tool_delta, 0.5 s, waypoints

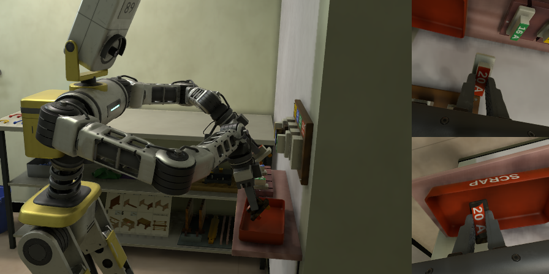R 147 500 1118, 32 95 -4, 11 0 99, 17. L 168 398 1316, 73 68 -10, 15 -2 99, 17. Camera 576, 1 27 96, 100 -2 0

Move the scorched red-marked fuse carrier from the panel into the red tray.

R504500524500504500484 L495476494500491500483
